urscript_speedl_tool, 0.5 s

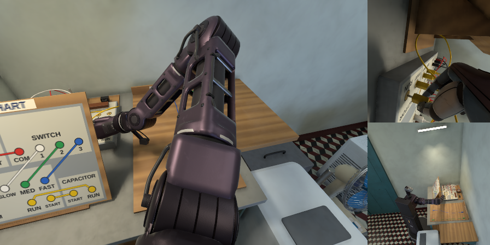R -280 414 418, -49 55 67, -82 -4 -57, 2, tips 14 29 104, 14 48 105, 6 38 53, -8 36 47, -19 35 43. Base. Head -80 42. Camera 484, 0 67 74, 100 0 0

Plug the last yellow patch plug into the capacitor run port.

speedl(in_tool([0.008, 0.000, 0.007, 0.00, 0.00, 0.00]), a=5)
rq_move(255)
set_thumb([0.005, 0.026, -0.016])
set_index([0.006, -0.024, -0.017])
set_middle([0.000, 0.000, 0.000])
set_ring([0.000, 0.000, 0.000])
set_little([0.000, 0.000, 0.000])
set_base([0.000, 0.000, 0.000])
set_head([0.00, 0.00])
